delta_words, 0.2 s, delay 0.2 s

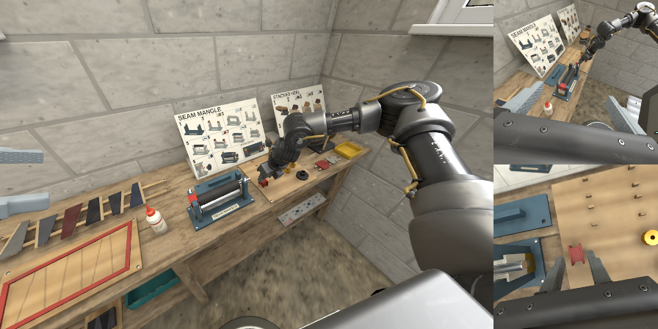R 78 494 500, -22 91 34, 84 0 54, 40. L -298 160 164, 60 51 62, 71 3 -71, 110. Base. Head -17 40. Camera 1377, 0 65 76, 100 0 0

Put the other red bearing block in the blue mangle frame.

R down 24 tipaway 0 L right 0 B500500500 E499501
